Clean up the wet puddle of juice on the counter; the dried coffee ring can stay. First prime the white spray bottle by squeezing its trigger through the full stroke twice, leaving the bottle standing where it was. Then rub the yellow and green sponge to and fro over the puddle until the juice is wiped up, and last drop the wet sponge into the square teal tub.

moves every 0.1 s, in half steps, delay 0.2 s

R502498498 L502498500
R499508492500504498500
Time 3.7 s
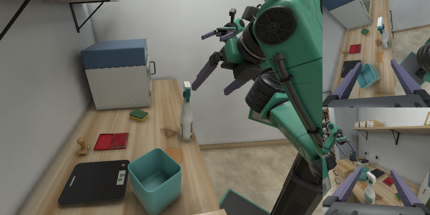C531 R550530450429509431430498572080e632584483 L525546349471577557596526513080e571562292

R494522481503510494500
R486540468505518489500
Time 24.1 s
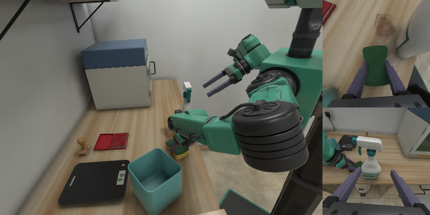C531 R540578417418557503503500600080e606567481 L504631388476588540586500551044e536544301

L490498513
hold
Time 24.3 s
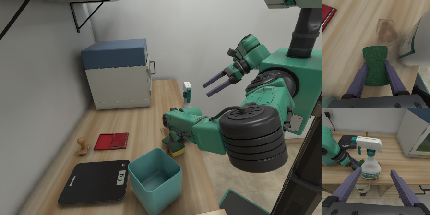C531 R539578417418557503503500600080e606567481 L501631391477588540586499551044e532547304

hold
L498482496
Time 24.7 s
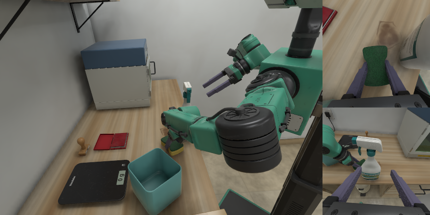C531 R540578417418557503503500600080e606567481 L501630392476588540586500551044e530548304

L492422463498484498500
L489414452496476496500
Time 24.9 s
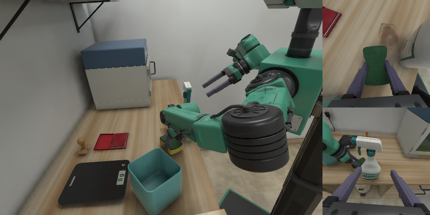C531 R539578417418558503503500600080e606567481 L499626390476589540585500552044e533546303

L488414448497470494500e553484480
L486418448495466493500e542492485
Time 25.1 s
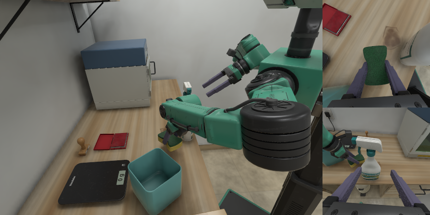C531 R539578417418557503503500600080e605567481 L498617386474589537581499558044e538543300

L484424446495464493500
L483434440495464493500
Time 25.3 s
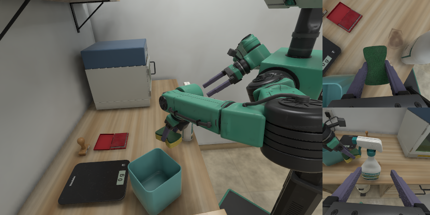C531 R540578417418557503503500600080e605567481 L497607380472590533574498567044e544541298

L483446436495466493500
L482462429495466493500
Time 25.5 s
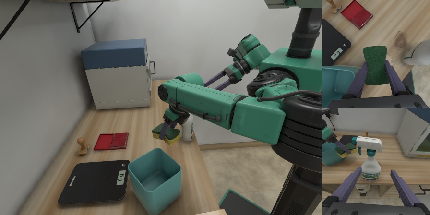C531 R539578417418557503503500600080e606567481 L495600374470592527564498577044e549540297

L481474425495466493500
L479486419495466493500
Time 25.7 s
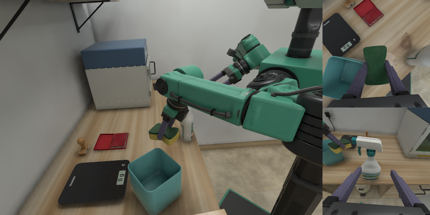C531 R539578417418557503503500600080e606567481 L493594367470593522554498584044e553538296

L479492419495466493500
L481496421495468493500e518494498
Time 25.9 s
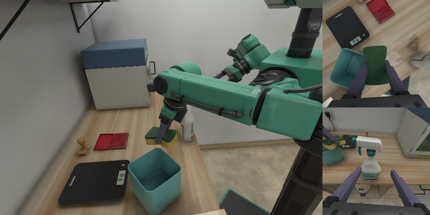C531 R539578417418557503503500600080e606567481 L490592358470594516542498591044e556537295

L484496430496470496500e514496500
L490496448496478498500e508496501
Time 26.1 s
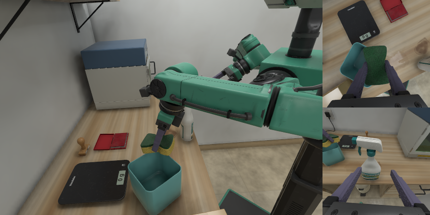C531 R539578417418557503503500600080e606567481 L488592349471595511530498595044e559535295

L496496469496488498500
L500498486498494500500
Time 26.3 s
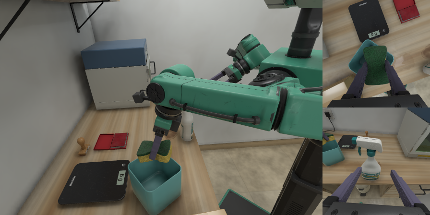C531 R539578417418557503503500600080e606567481 L486592342472596507520499598044e561535295

hold
L502498500
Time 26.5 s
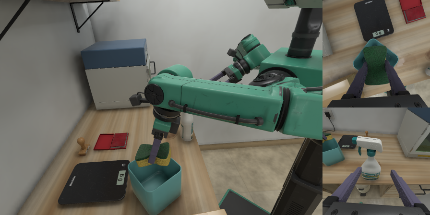C531 R539578417418557503503500600080e606567482 L485591339472596505517500599044e561535295

hold
L504502500
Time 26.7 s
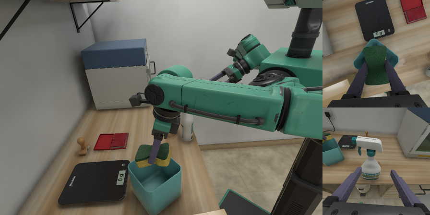C531 R539578417418557503503500600080e606567482 L485592339472596505516500599044e561535295

L504520500
L502538500
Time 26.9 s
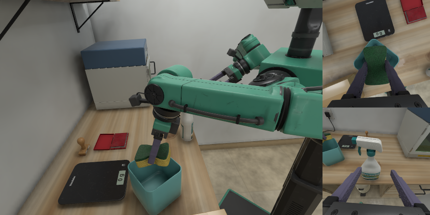C531 R539578417418557503503500600080e606567482 L485592339472596505516500599044e561535295

L502556500
L502566500
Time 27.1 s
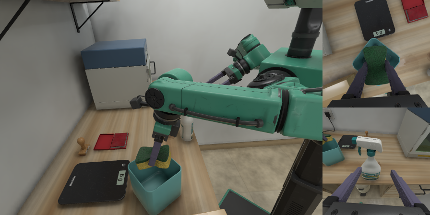C531 R539578417418557503503500600080e606567481 L485595339472596505516500599044e561535295

L504570500
L504566500
